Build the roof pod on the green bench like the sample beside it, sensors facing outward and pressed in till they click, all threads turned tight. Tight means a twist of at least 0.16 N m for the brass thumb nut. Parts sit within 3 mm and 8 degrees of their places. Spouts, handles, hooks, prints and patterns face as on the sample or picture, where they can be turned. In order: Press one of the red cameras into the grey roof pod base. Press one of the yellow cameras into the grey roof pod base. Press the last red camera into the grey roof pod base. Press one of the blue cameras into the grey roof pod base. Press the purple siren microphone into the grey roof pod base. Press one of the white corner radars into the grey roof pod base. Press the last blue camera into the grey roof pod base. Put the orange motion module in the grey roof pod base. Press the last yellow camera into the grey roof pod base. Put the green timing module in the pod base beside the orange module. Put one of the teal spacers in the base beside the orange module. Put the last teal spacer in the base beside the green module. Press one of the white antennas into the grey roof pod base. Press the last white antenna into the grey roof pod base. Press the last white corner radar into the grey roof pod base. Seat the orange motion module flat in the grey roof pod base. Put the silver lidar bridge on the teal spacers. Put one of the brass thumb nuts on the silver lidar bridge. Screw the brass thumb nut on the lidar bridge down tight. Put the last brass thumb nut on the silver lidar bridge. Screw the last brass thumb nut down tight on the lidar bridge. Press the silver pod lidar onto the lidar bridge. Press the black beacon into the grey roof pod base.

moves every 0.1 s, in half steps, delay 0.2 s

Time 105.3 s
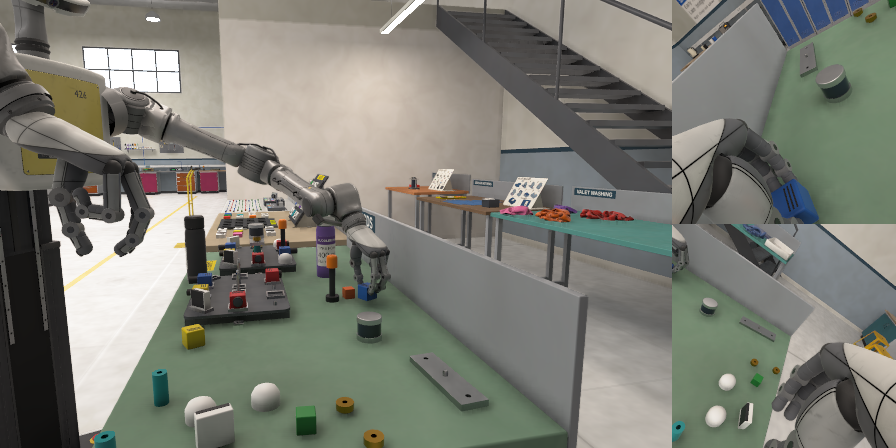C508 R434524371501600501600499507028t515529634i525573636m507572635r489543571e322466348 L519573502500600500434500576029t515473634i526429636m507428635r489454560e442500582

L462404501500510500500t503471491
L455410500500512503500t503471491
L435434498500518503500t503471491
L413462498499522501500t503471491
L401484500499526501500t503471491
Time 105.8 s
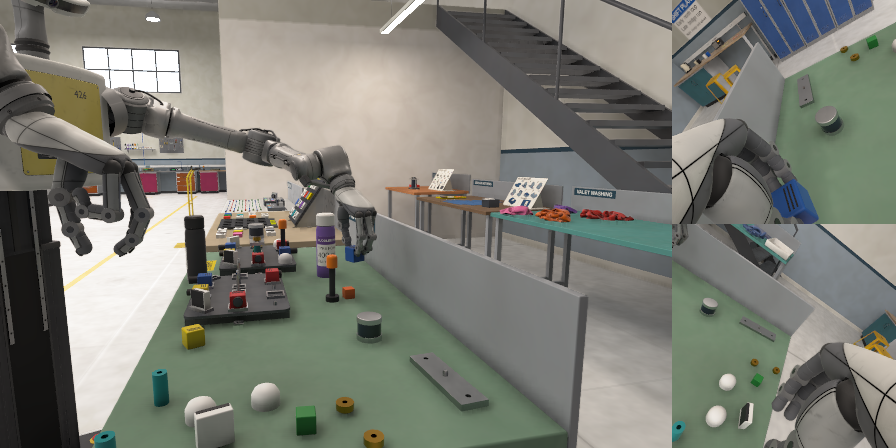C508 R434524371501600500600499507028t515529634i525573636m507572635r489543571e322466348 L509549501501600500442500581029t515473634i526429636m507428635r489454560e442488594

L398496500500528503500t503471491
L401516500500526503500t503471491e486498528
L405536498500524503500t503471491
L416554498500522503500t503471491
L425566500499520501500t503471491
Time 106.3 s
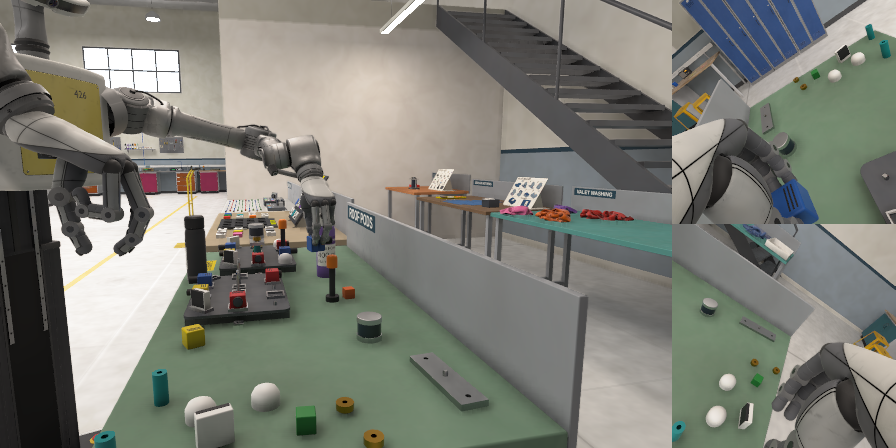C508 R434524372501600500600499507028t515529634i525573636m507572635r489543571e322467348 L486548501501600500460500592029t515473634i526429636m507428635r489454560e438487603

L433566500499518501500t503471491
L439560499500516500500t503471491
L457544500500510500500t503471491
L473526500500506500500t503471491
L486512501t503471491
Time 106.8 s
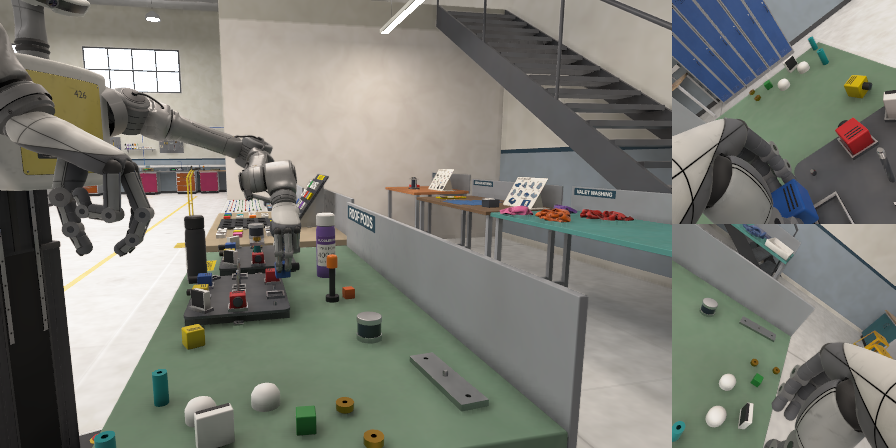C508 R434524372501600500600499507028t515529634i525573636m507572635r489543571e322467348 L466565500501600500478500598029t515473634i526429636m507428635r489454560e432498606

Lt503471491
Lt503471491
Lt503471491
Lt503471491
Lt503471491
L500498503t503471491m500512496
L501498501t503471491
Lt503471491
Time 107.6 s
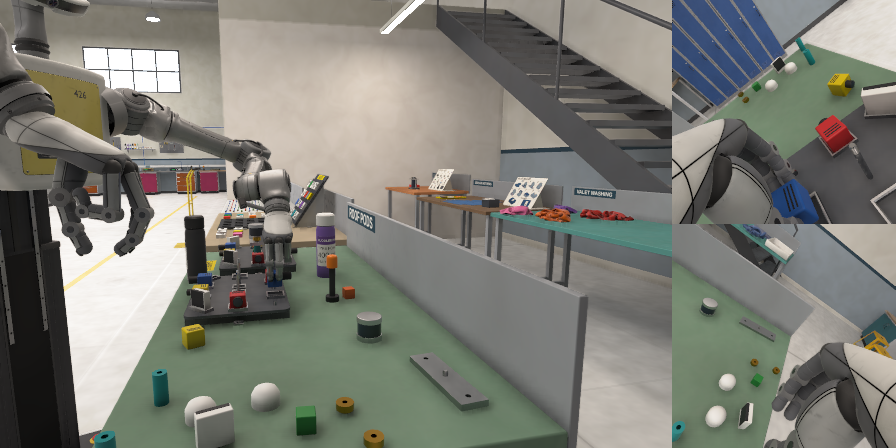C508 R434524372501600500600499507028t515529634i525573636m507572635r489543571e322467348 L464568499500600500480500598029t515473634i526429636m507428635r489454560e432499606

Lt503471491
Lt503471490m499512495
Lt503471490
L497504503t503471491
L497516503499496501500t503471491
L497524503497494500500t503471491
L497520500t503471491
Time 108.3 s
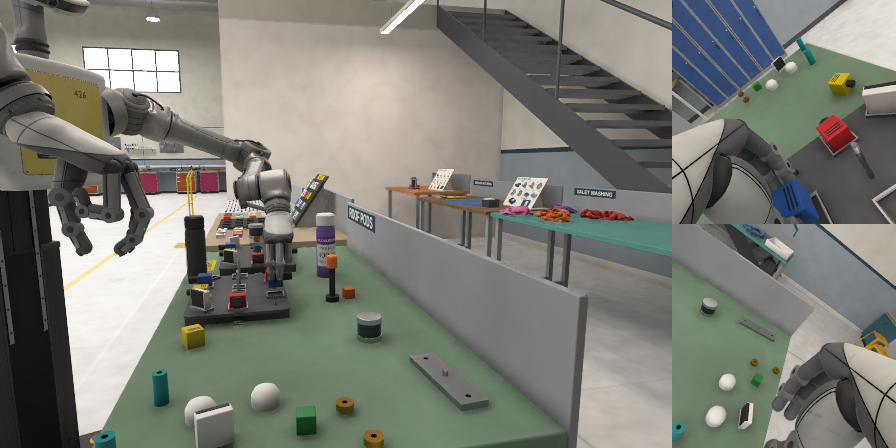C508 R434524372501600500600499507028t515529634i525573636m507572635r489543571e322467348 L464568499500600500480500598029t515473634i526429636m507428635r489454560e432499606

L499516501t503471491
L499512501t503471491
L497508503t503471491
L497504503t503471490
L499500501t503471491
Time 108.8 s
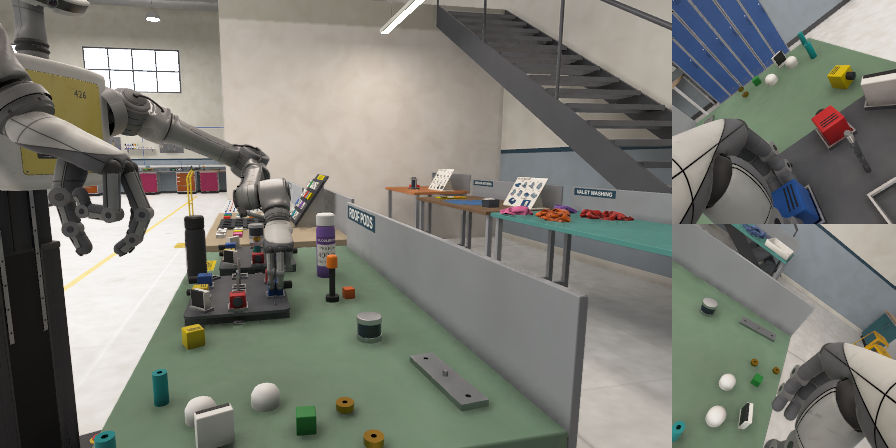C508 R434524372501600500600499507028t515529634i525573636m507572635r489543571e322467348 L464574499500600499477501597029t515473634i526429636m507428635r489454560e430503605

Lt503471491
Lt503471491
Lt505460484i497522492m499517493
L499500501t505458482i497523491m499519492
L499504501t505457481
L499512501t505457482
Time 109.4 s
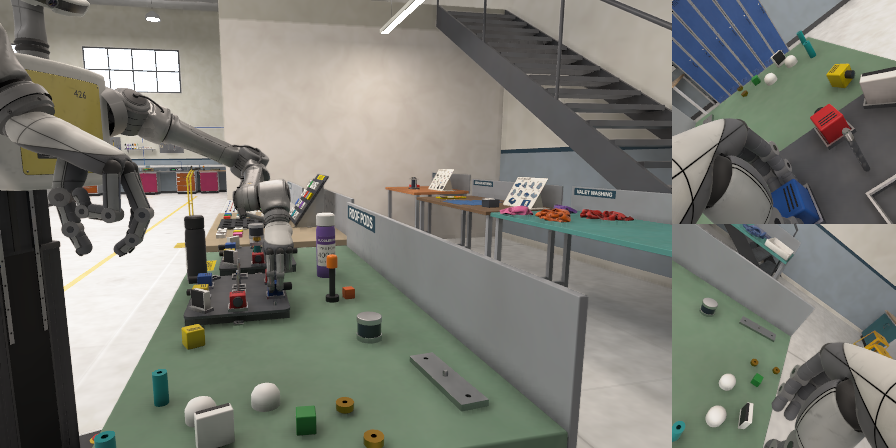C508 R434524372501600500600499507028t515529634i525573636m507572635r489543571e322467348 L464574499500600499477501597028t515473634i527429636m508428635r489454560e430504605

L499518501t505458482
L497522503t505457481
L497530503t505458482m498519492
L499534501t505458482
L497536503t505457482
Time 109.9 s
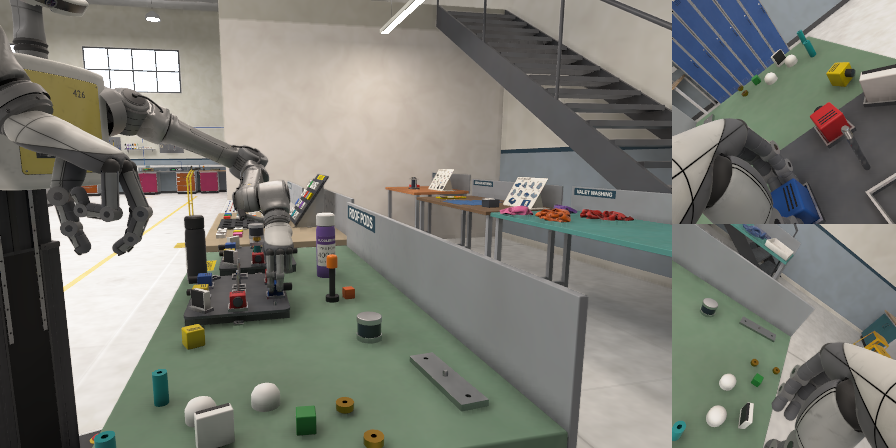C508 R433524372501600500600499507028t515529634i525573636m507572635r489543571e322467348 L464575499501600499477502597028t515474634i527430635m508429634r489454560e430504605

Lt505457482
Lt505457482
Lt505457483
Lt505456483
L496528504t505456483
L496516504t505456483
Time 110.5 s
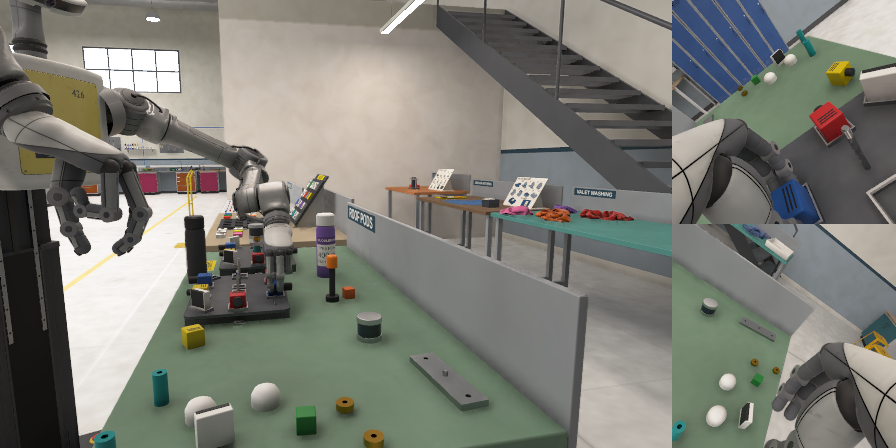C508 R433524372501600500600499507028t515529634i525573636m507572635r489543571e322467348 L464575499501600499477501597028t515474633i527431635m507430634r489454560e430504604

L496506504t505456483
L496496504t505456483
L497492503t505457482
Lt505457482i495522492
Lt505457482m498519491
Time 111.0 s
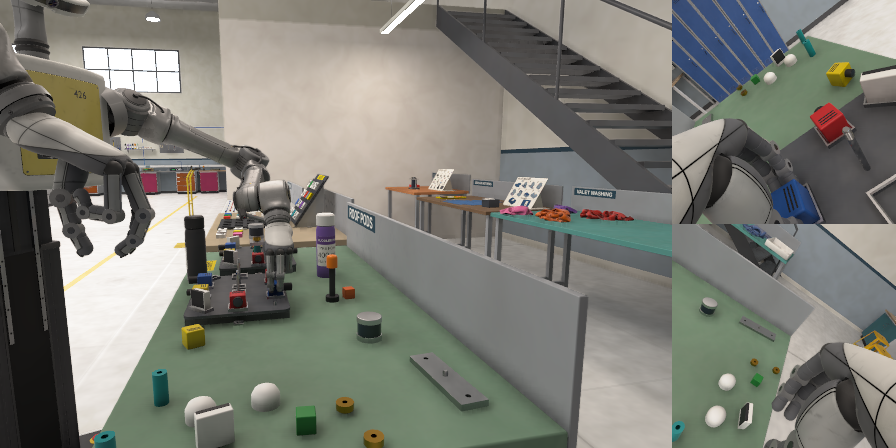C508 R434524371501600500600499507028t515529634i525573636m507572635r489543571e322467348 L464574499500600499477501597028t515474634i527430635m507429635r489454560e430504605

Lt505457482
Lt505458482i497523491
L499496501500500500500t502477494i499512497m500510496
Lt500499500i499500500m501500500
Lt500501500i499499500
L499498501m500499500
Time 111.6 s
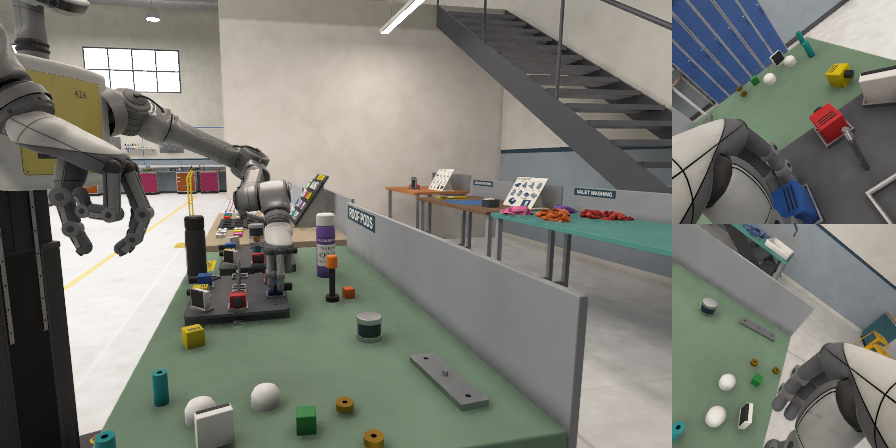C508 R434524371501600500600499507028t515529634i525573636m507572635r489543571e322466348 L464574499500600499478501598028t515474634i527430635m506429635r489454560e430503605

Li500500499
Lt500500499i500499500m500499500
Lt499504500i500495500m500495500
L497496503t500503500i500495500r500501503
L497486503t499504500i500493500m500493500r500501506
L500468503i500495500r500501506
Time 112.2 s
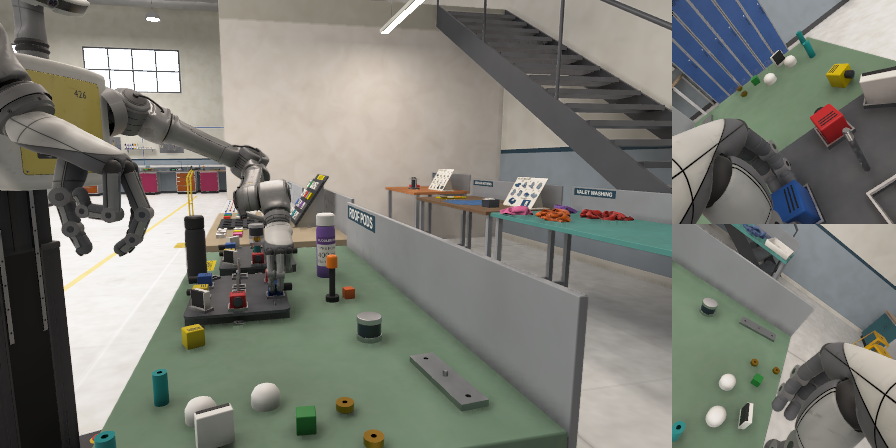C508 R434524372501600500600499507028t515529634i525573636m507572635r489543571e322467348 L464574499500600499477501597036t514477634i526426636m507425635r489454560e430504605

L509444505501500501500t500501500r500501506
L526430510r500501505
L550430516506498503500r500501504
L571436523509496502500
L581442527510496504500
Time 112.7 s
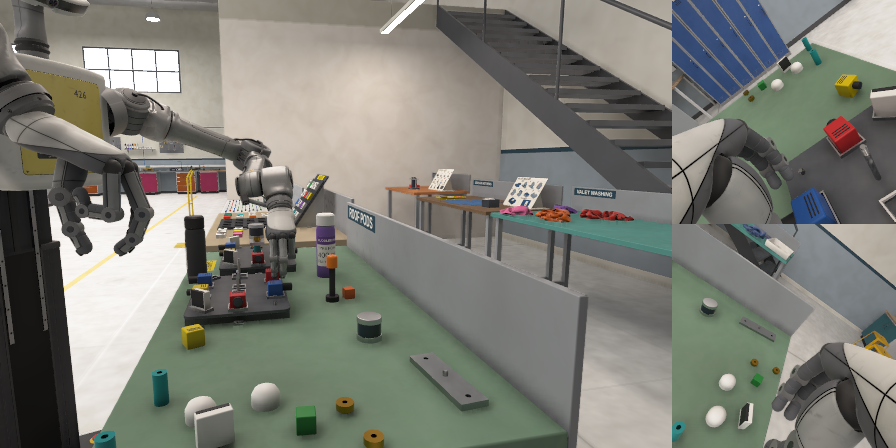C508 R434524372501600500600499507028t515529634i525573636m507572635r489543571e322467348 L466564500500600500477500597046t513481634i526419636m507418635r489456569e432496606

L584448529510496504500
L588456530510494504500
L591470530510494504500
L592492532510494504500
L582518528511496502500e524498446
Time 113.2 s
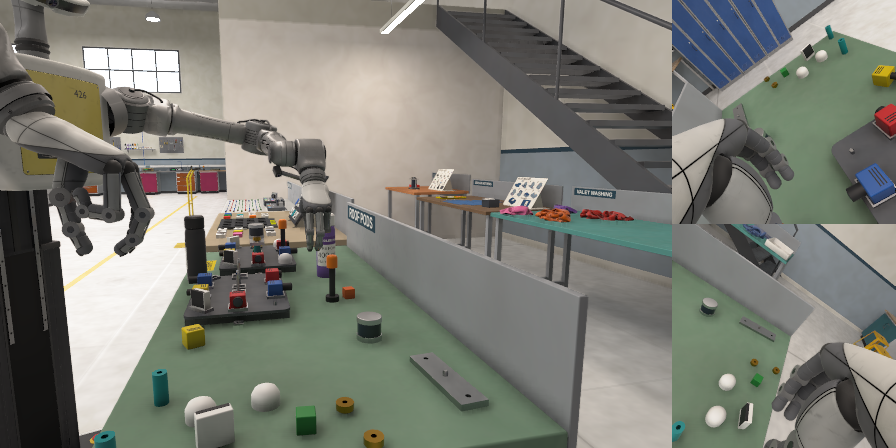C508 R434524372501600500600499507028t515529634i525573636m507572635r489543571e322467348 L491548508495599509473490596046t513481634i526419636m507418635r489456571e441480600

L558554519
L532582512504498498500
L515592508
L509582505501498499500
L504558504
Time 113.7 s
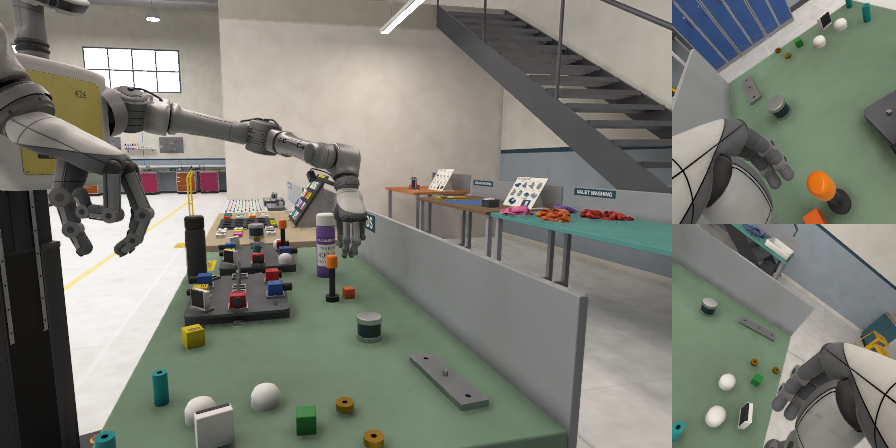C508 R434524371501600500600499507028t515529634i525573636m507572635r489543571e322466348 L507560514492599515471483594046t513481634i526419635m507418635r489456571e444487589

L500534503501500499500
L500514503
hold
hold
L496514502i500501500m500501500
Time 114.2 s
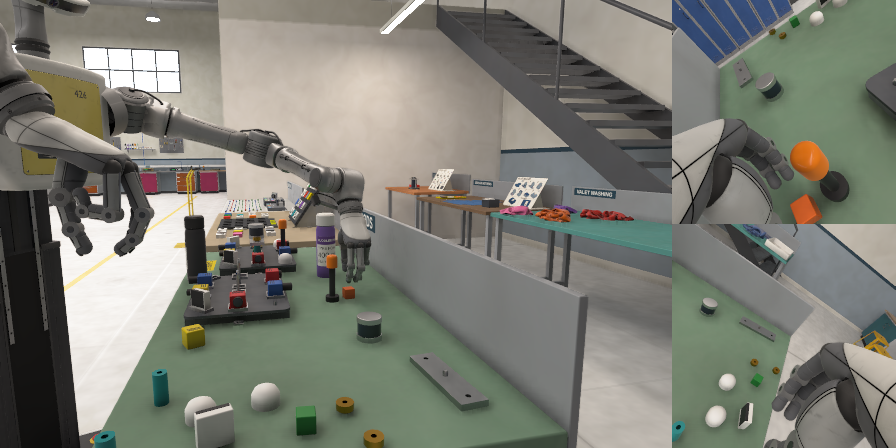C508 R434524371501600500600499507028t515529634i525573636m507572635r489543571e322466348 L509572514492598516470482594046t513481634i526419635m507418635r489456571e443492586

L496532502t501496500i500504500m500504500
L496540502i500505500m500505500
L499538501t501496500i500505500m500505500e499518480
L499530501t501496500i500505500m500505500
L499518501i500505500m500505500
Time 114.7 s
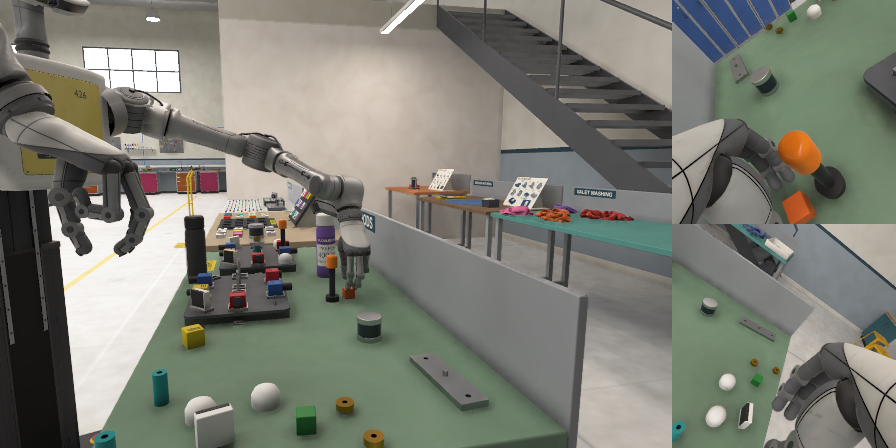C508 R434524371501600500600499507028t515529634i525573636m507572635r489543571e322466348 L508577514493598516470482594040t514478634i526422636m507422635r489456571e443495584

L497508503t500497500i500505500m500505500
Lt500497500i500505500m500505500
Lt501497500i500505500m500505500
Lt501497500i500506500m500505500
Lt500501500i500506500m500505500
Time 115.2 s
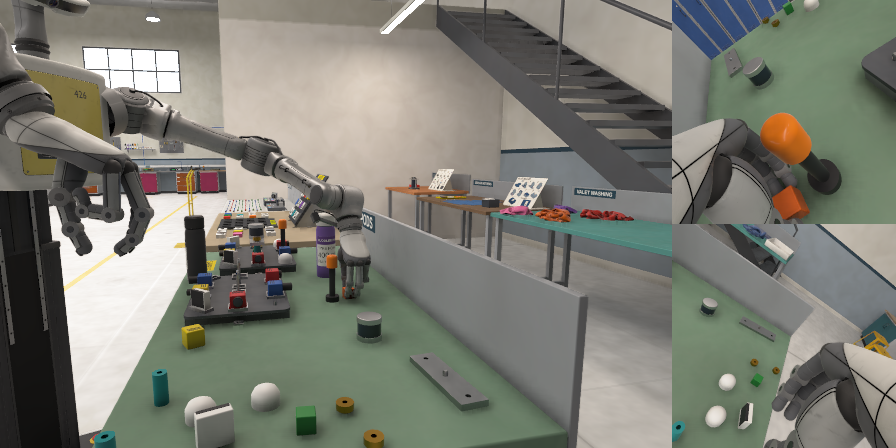C508 R434524372501600500600499507028t515529634i525573636m507572635r489543571e322466348 L508582514493598516470482594027t515473634i526430636m507429635r489456571e443497582

Lt500496499i499502499m500501499
Lt501490498i499502498m500502498r500500498
Lt501485497i499503498m500503498r500500497
Lt501488497r500500497
Lt501489498i499506499m499506498r500500497
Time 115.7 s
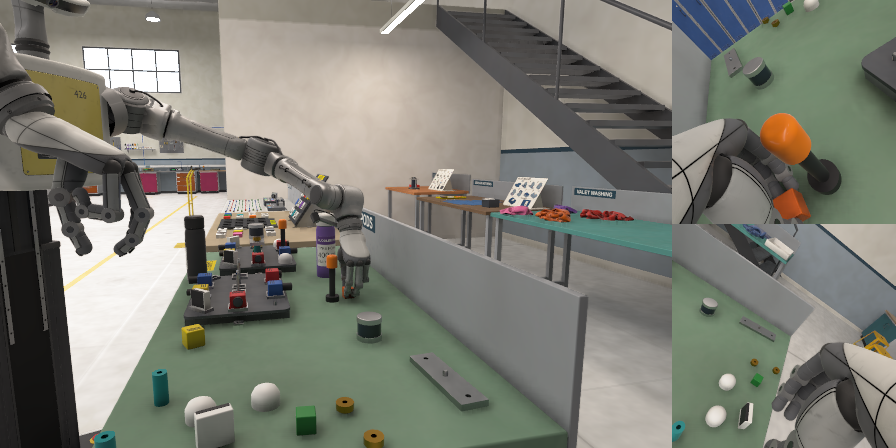C508 R434524371501600500600499507028t515529634i525573636m507572635r489543571e322466348 L508582514493598516470482594024t515473634i525433635m507432635r489456571e443497582

Lt501490498i499507498r500500497
Lt500490498r500500497
L499496501t501489498r500499497
L499484501t501489497i499506498m500505498r500499497
L499468501t501489497r500499497
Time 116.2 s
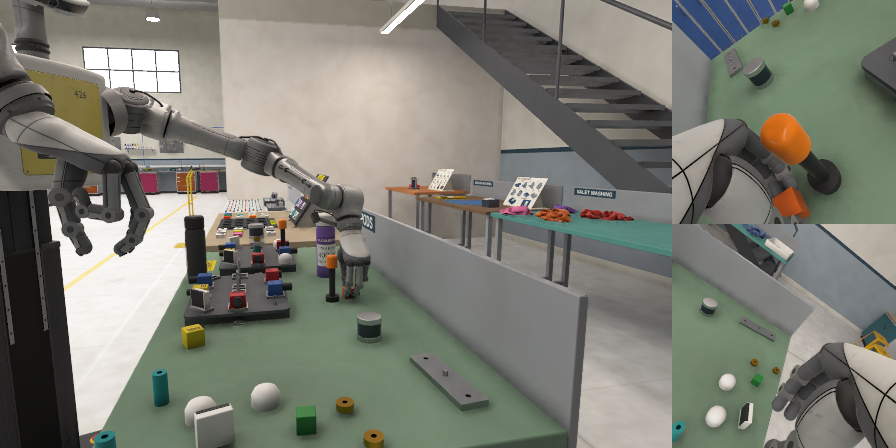C508 R434524371501600500600499507028t515529634i525573636m507572635r489543571e322466348 L508582514493598516470482594022t515471634i525433635m506433635r489456565e443497582

L497442503t500489497r500499497
L496418502500502500500t500489498
L493402502t500489498r500499499e508446521
L493394502500504500500t500489498e507444519
L493390502500504500500t500489497e507442517
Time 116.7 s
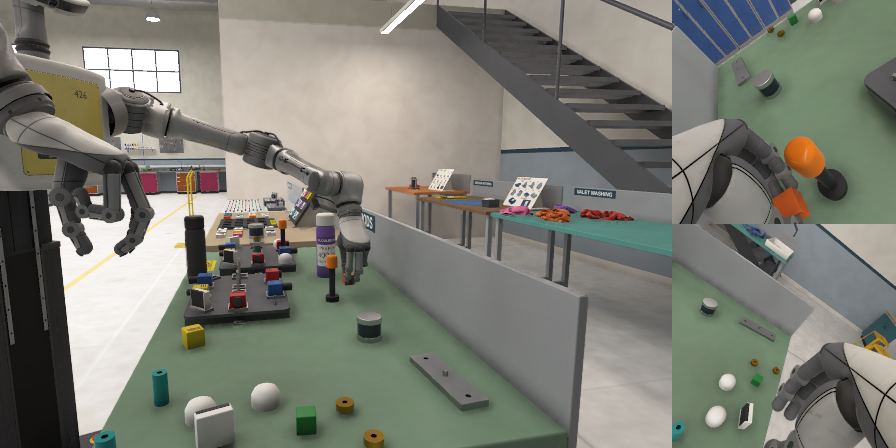C508 R434524372501600500600499507028t515529634i525573636m507572635r489543571e322466348 L508568514493598516471482594022t515472634i525433635m507433635r489454561e444488588

L489394501500506500500t500489497
L475418501500516500500t500489497
L458448502500528503500t500489497
L448474504500534503500t500489498
L444492503499536501500t500489498
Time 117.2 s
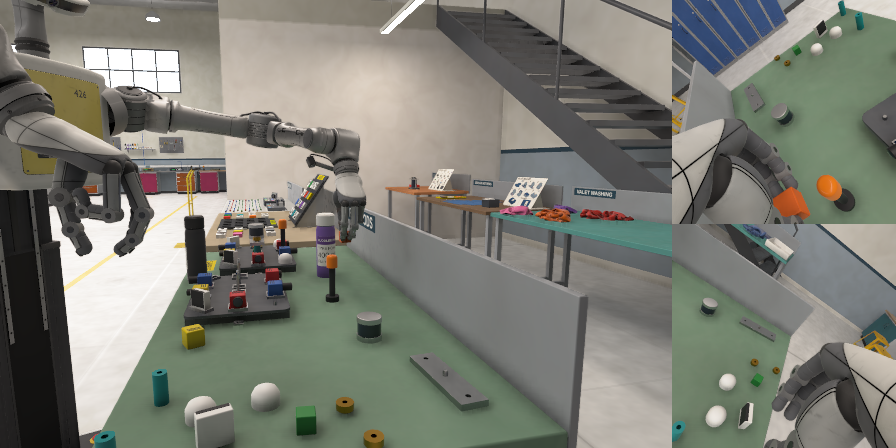C508 R434524371501600501600499507028t515529634i525573636m507572635r489543571e322466348 L504544514496598517480482596022t515471634i525433635m507433635r489454560e444476594

L441500503499538501500t500489498
L441500503500538503500t500489497
L442504502501538501500t500489497
L442510502500538500500t500489497e499500504
L441518503499538501500t499489497
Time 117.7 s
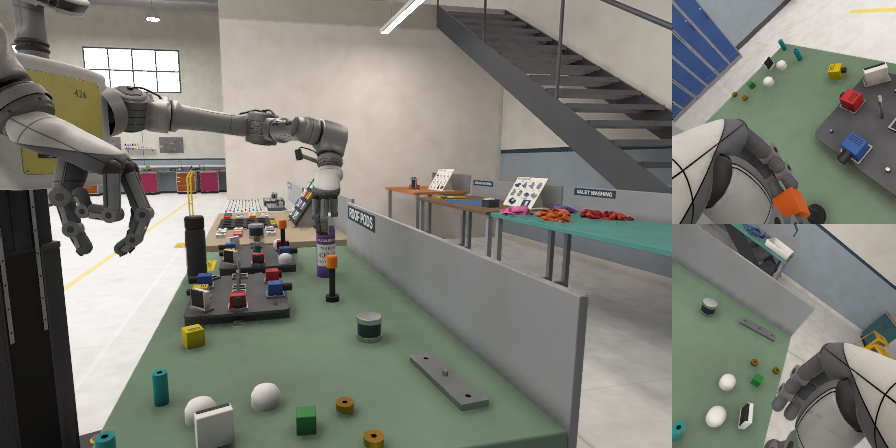C508 R434524372501600500600499507028t515529634i525573636m507572635r489543571e322466348 L491541515501598518510482598022t515471634i525433635m507433635r489454560e442476598

L442520505500538503500t499489498i500505499
L442522505500538503500t499489498
L444522503500538500500t499489497
L442522502500538500500t499489497
L441524503501538501500t499489497i499506498
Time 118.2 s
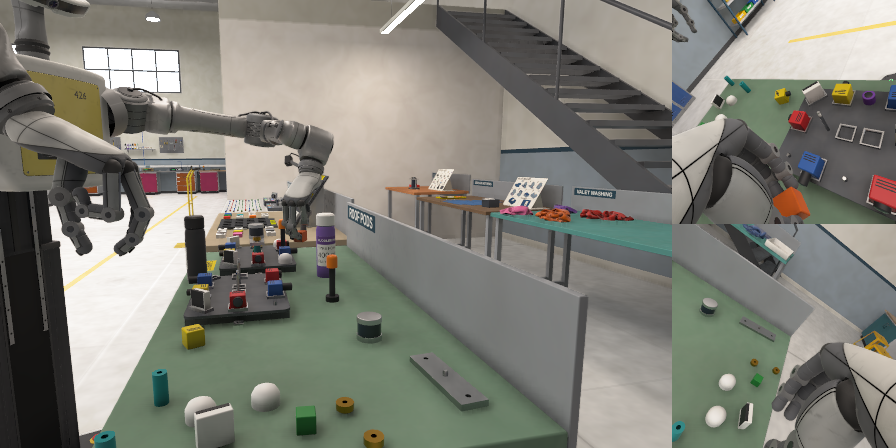C508 R434524372501600500600499507028t515529634i525573636m507572635r489543571e322467348 L474547515507598516547482587022t515471634i526433636m507432635r489454560e440478601

L442524505500536503500t499489498
L444522503499536501500t499489498
L445522505500538500500t499489497
L442522505500538500500t499489497e502508491
L442520505501536501500t499489497
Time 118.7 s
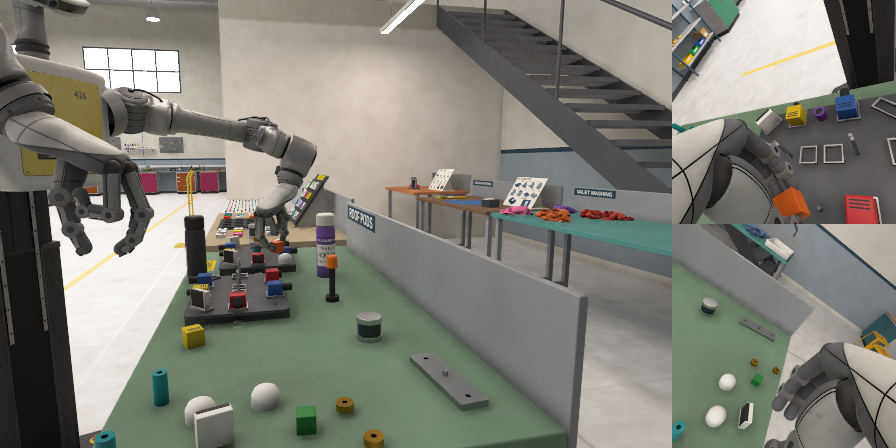C508 R434524372501600500600499507028t515529634i525573636m507572635r489543571e322467348 L459553515512598512574482565022t515471634i526433635m507432635r489454560e440482601

L444520503501536501500t499489497
L444522503500538500500t499489497
L445524505500536500500t499489497
L451532504499532501500t499489497
L458540505499528501500t499489497
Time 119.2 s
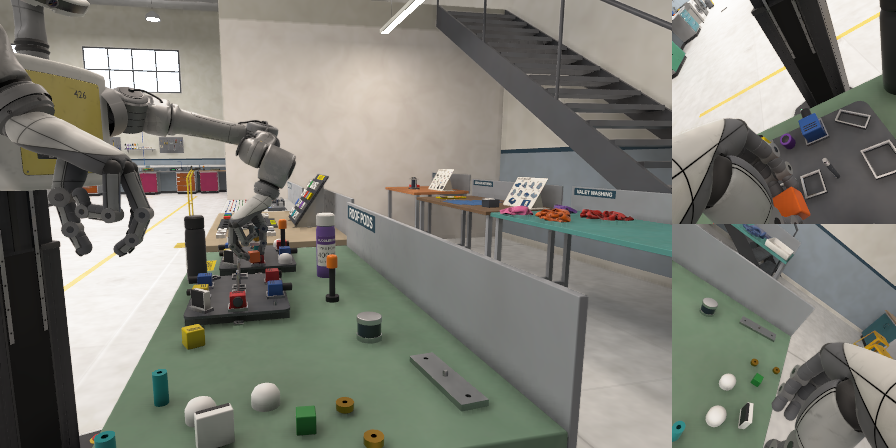C508 R434524371501600500600499507028t515529634i525573636m507572635r489543571e322467348 L446559516516598508591482539022t515471634i526433635m507432635r489454560e440484599

L473538503500516500500t499489498
L490530502t499489498
L496516502t499489498
L499504501500500500500t499489497
Lt499489497
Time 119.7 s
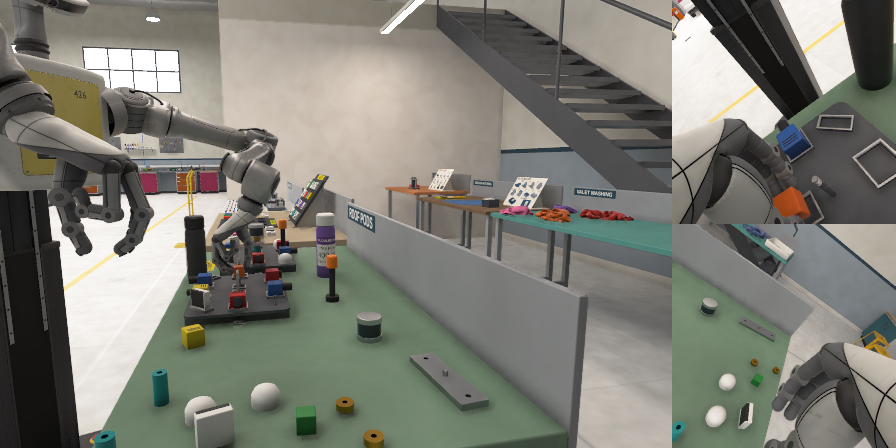C508 R434524371501600500600499507028t515529634i525573636m507572635r489543571e322467348 L438568516517598505596482520022t515471634i526433635m507432635r489454560e440490597

Lt499489497
L499500501t499489497
L500512503499498504500t499489497
L500522506499496507500t499489497
L500522506t499489497
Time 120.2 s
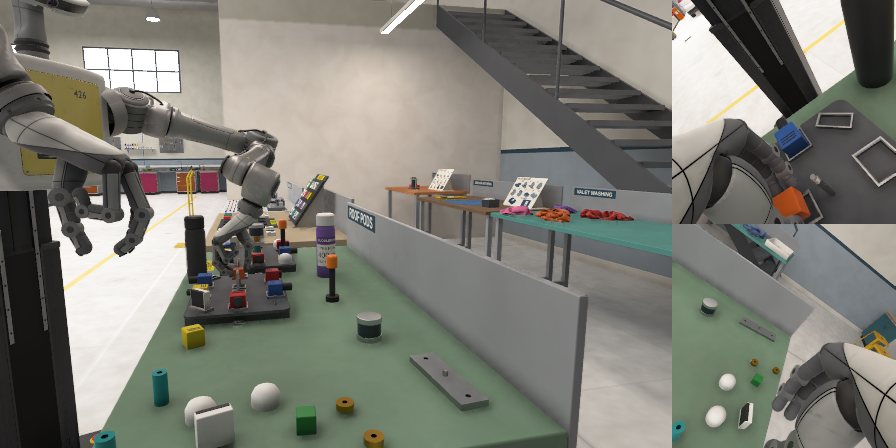C508 R434524371501600500600499507028t515529634i525573636m507572635r489543571e322467348 L438570516516599505597484520022t515471634i526433635m507432635r489454560e439492597

L500518503t499489498
L499514501t499489498
L497512503t499489498
L497508503t499489497
Lt499490497
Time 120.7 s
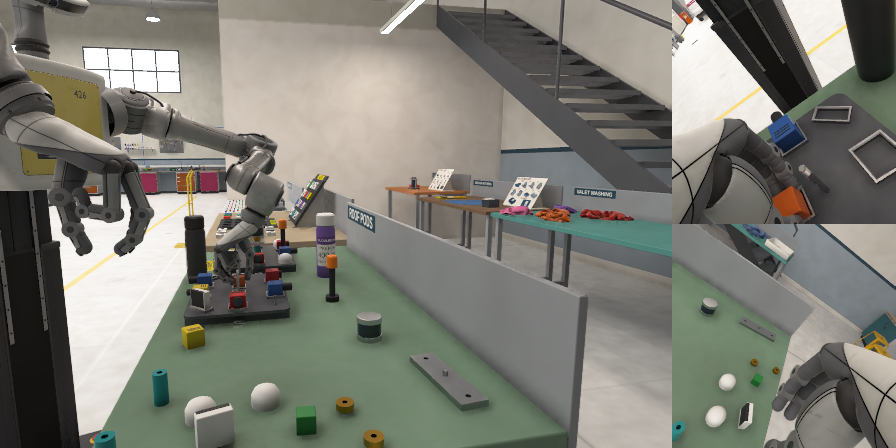C508 R434524371501600500600499507028t515529634i525573636m507572635r489543571e322467348 L438575516514599505597486522022t515471634i526433635m507432635r489454560e439494596

Lt498490498
Lt498490498
Lt499493499i499504499m500504499
Lt500497500i500501500m500501500
L499500501t500500499i500499500m500499500
L499498501t500501500
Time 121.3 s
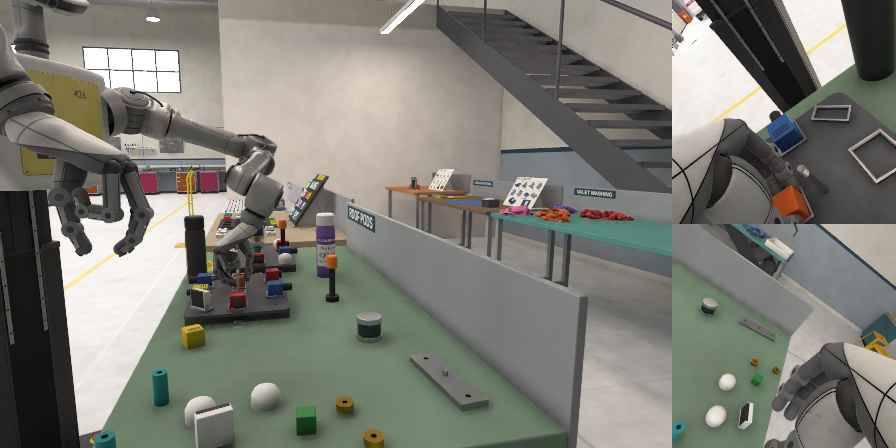C508 R434524371501600500600499507028t515529634i525573636m507572635r489543571e322467348 L438575516514599505597485522022t515471634i526433635m507432635r489454560e439495596

Li500499500m500499500
Lt500501500m500499500
Lt500503500i500497500m500497500
Lt500500499i500499500m500499500r500501502
L499490501t500503500i500495500m500495500r500501504
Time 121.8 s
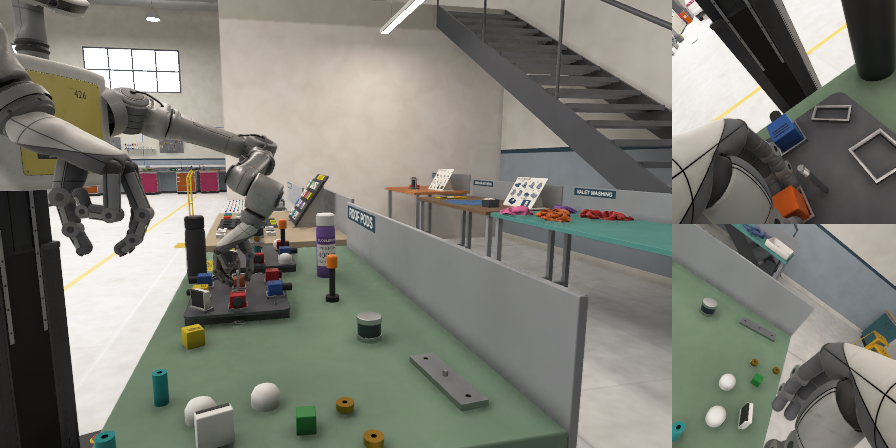C508 R434524371501600500600499507028t515529634i525573636m507572635r489543571e322467348 L438575516514599505597485522026t515473633i526431636m507430636r489454560e439495596

L499478501t499506501i500491500m500492500r500501506
L496460486499498501500t498510501i500488500m500489500r500501506
L495442466499494501500t498511501i500489500m500489500r500501505
L495436442500490503500t499507500r500501504e525474460
L493440424499488504500t500503500
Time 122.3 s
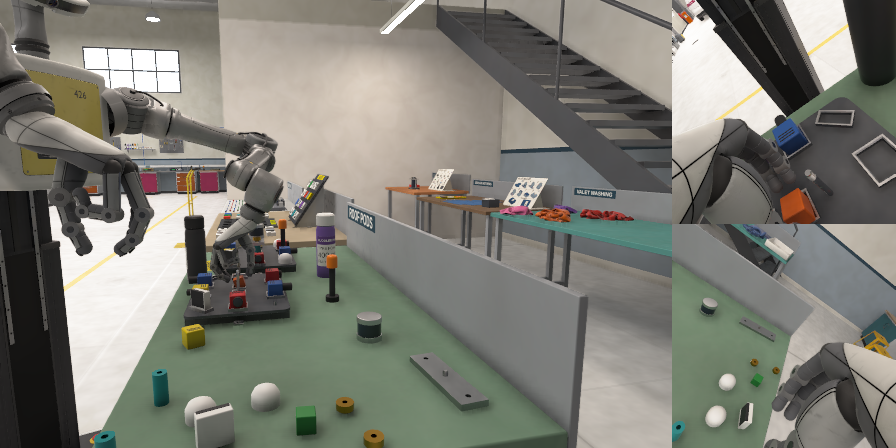C508 R434524372501600500600499507028t515529634i525573636m507572635r489543571e322467348 L437569514513599505596486523046t513481634i526419636m507419636r489456567e440491595

L491454408497486506500t500499500
L490470403497484506500i499499500r500500501
L490492400496484504500
L490508400495484506500
L489520401495484506500
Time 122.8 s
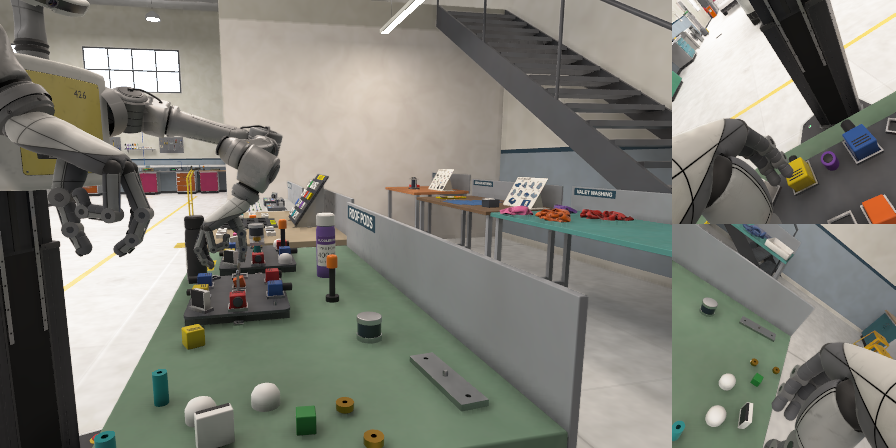C508 R434524371501600500600499507028t515529634i525573636m507572635r489543571e322467348 L436558494509599506594490534055t513485634i526415636m507414636r489456571e446490581

L489526401495482503500e498530418
L489528401495482503500e495526418
L492528401495484503500
L491530408495486503500
L491530417495486503500
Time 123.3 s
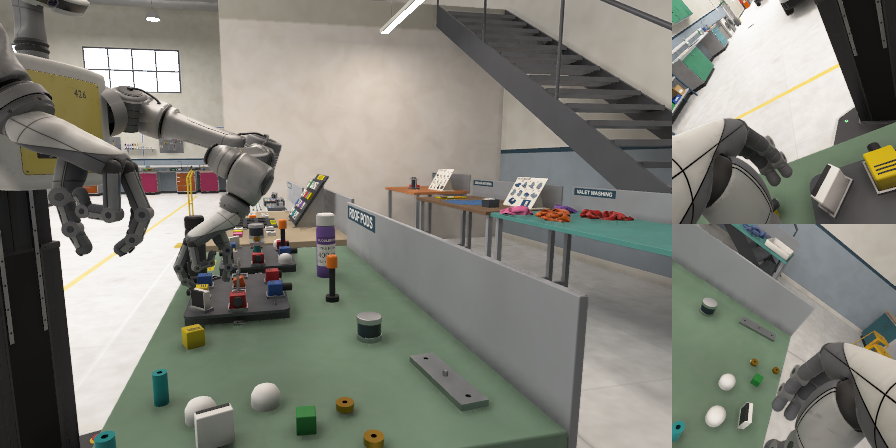C508 R434524371501600500600499507028t515529634i525573636m507572635r489543571e322466348 L433563466503600504587496548054t513485634i525414636m507414636r489456571e446497559

L495526439494488500500
L495520463496492499500
L496512486
hold
hold
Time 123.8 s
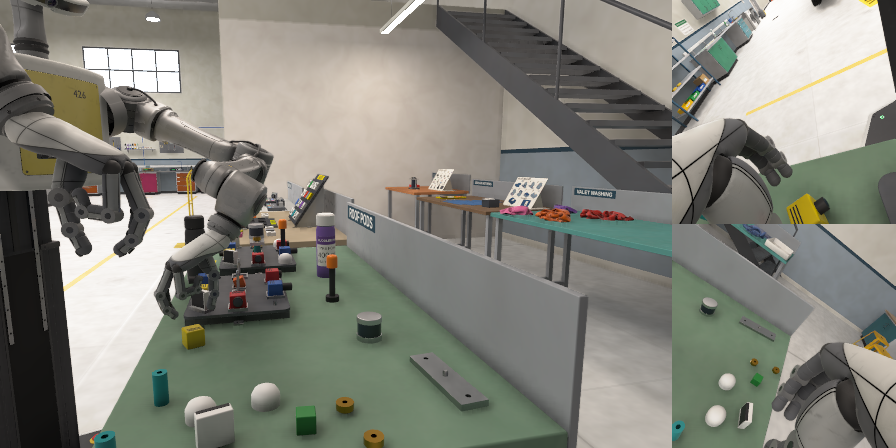C508 R434524371501600500600499507028t515529634i525573636m507572635r489543571e322467348 L431570446500600501582500558054t513485634i525414636m507414636r489456571e442504542

hold
L499514501t500497500i500503500m500503500
L499530501499500501500t501495500i500505500m500506500
L499538501t501495500i500505500
L500538503t501495500i500506500m500506500
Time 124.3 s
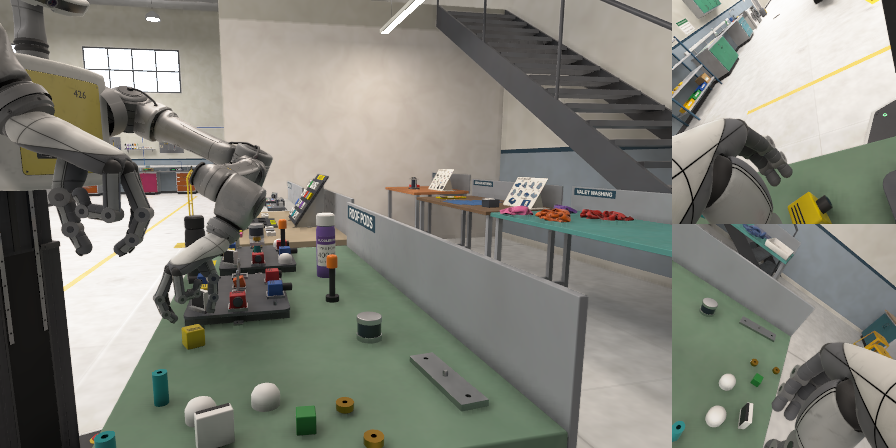C508 R434524371501600500600499507028t515529634i525573636m507572635r489543571e322467348 L431572445500600500582499558053t513484634i525415636m507414636r489456571e442505542

L500530503t501495500i500506500m500506500
L497518503t501496500i500506500m500506500
L497508503t501496500i500506500m500506500
Lt501495500i500506500m500506500
Lt500500499i500506500m500501500
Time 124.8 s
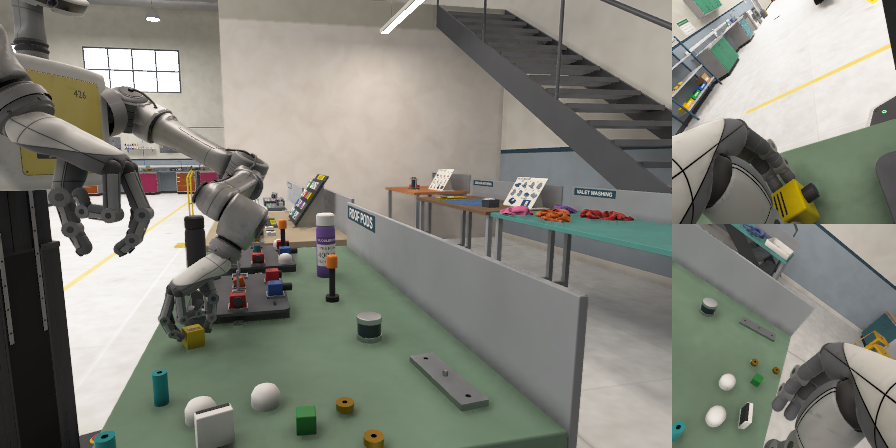C508 R434524371501600500600499507028t515529634i525573636m507572635r489543571e322467348 L431581445499600500582500558034t514476634i525425636m507425636r489456571e439510541

Lt500494499i500503499m500503499
Lt501484496i499506498m500506497r500500497
Lt502475494i499509497m499510496
Lt502476493i499510497m499510496r500500497
Lt502476494i499512497m499511496r500500497
